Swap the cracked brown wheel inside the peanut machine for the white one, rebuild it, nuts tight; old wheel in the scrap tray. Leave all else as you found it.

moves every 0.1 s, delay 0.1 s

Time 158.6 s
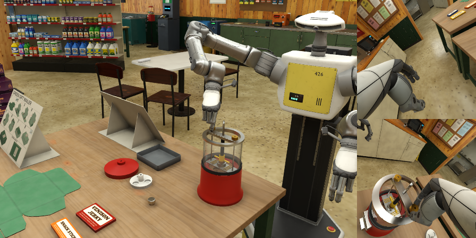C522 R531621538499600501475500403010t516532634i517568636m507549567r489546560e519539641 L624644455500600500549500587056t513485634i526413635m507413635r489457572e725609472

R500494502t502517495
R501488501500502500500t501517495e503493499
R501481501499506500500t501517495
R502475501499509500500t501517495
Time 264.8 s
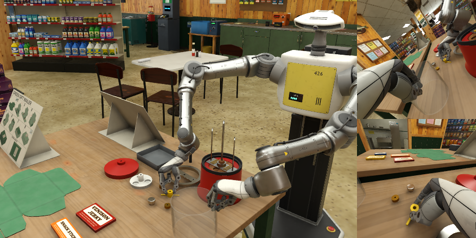C522 R486689521508585448401500486009t516533634i517566635m507548568r489547560e514582609 L527661459466593512588536469000t517457633i525443635m507444635r489453560e637602488

Rt501518495 Lt499463480
R502499500t501518495 Lt499463480
Rt501518494 Lt499463480
Rt501518494 Lt499463480
R502499500t501518494 Lt499463480
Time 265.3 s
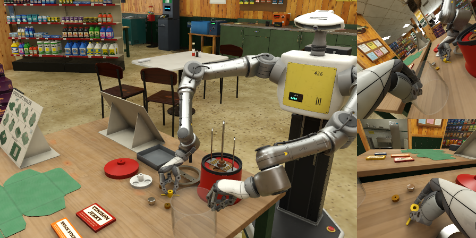C522 R486689521508585448401500486008t516533634i517566635m507548568r489547560e514582609 L527661459466593512588536469000t517457633i525443635m507444635r489453560e637602488

Rt501517495 Lt499463480
Rt501511497i502489496 Lt499463480
Rt500502500i500498500 Lt499463480
Rt500499500i500501500 Lt499463480
Lt499463480
Rt500499500i500501500 Lt499463480
Lt499463480
Rt500496500i500504500 Lt499463480
Rt499492499i500509499m500500502r500498504 Lt499463480
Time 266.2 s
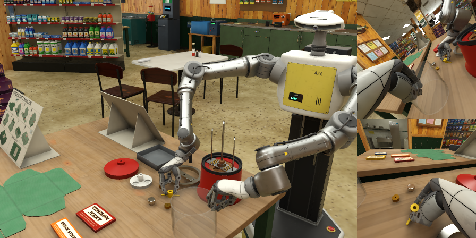C522 R486689521508585448401500486012t515530634i517569636m507548568r489547560e514582609 L527661458466593512588536469000t517457633i525443635m507444635r489453560e637602488

Rt499493500m500499508r500499505 Lt499463480
Rt500497500i500505500m499499509r500499506 Lt499463480
Rm499499508r500499506 Lt499463480
Rm499500505r500499505 Lt499463480
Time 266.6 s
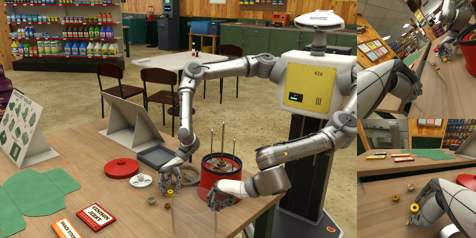C522 R486689521508585448401500486022t514524634i517578635m507547577r489545567e514582609 L527661458466593512588536469000t517457633i525443635m507444635r489453560e637602488

R501495502r500498504 Lt499463480
R501486507m500500502 Lt499463480i494523487
R500475510 Lt499463480
R500463510r500500501 Lt499463479
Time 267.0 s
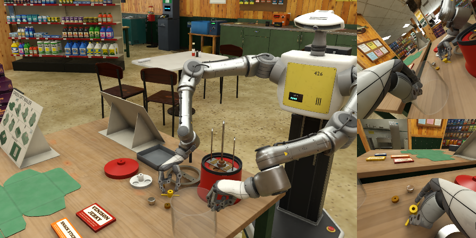C522 R486684523508585448401500486022t514524634i517578636m506547580r489543571e513578612 L527661458466593512588536469000t517457633i526443635m507444635r489453560e637602488

R502453507500501500500 Lt499463480i494522488
R507447504500504500500e501463508 Lt499462480
R512444502500508500500e504461504 Lt499462480
R516444501500511500500 Lt499462479i494523487
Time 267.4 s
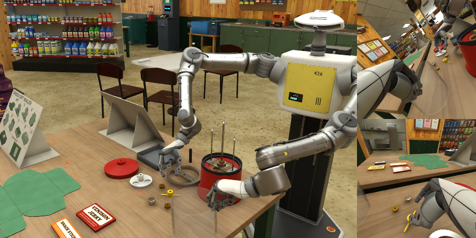C522 R488664525504585447400499492022t514524634i517578636m507547580r489544571e513563618 L527661459466593512588536469000t517457633i525443635m507444635r489453560e638602488

R517444500501513500500 Lt499463479
R517444500501513500500 Lt499462479
R517444500501513499500e509468497 Lt499462479i494522488
R517444501500513499500 Lt499462479
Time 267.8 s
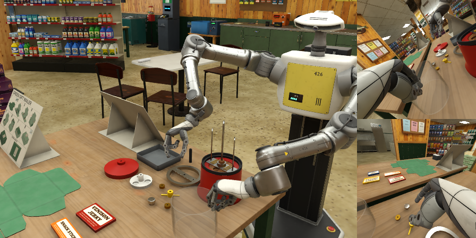C522 R494642525494585447401500510022t514524634i517578636m507547580r489544572e516549620 L527661459466593512588536469000t517457633i526443635m507444635r489453560e638603488

R517444500500513500500 Lt499462479
R518444500501513500500 Lt499463479i494523487
R519445500501513500500 Lt498463479
R523447500500514500500e514473489 Lt498462480i494523488
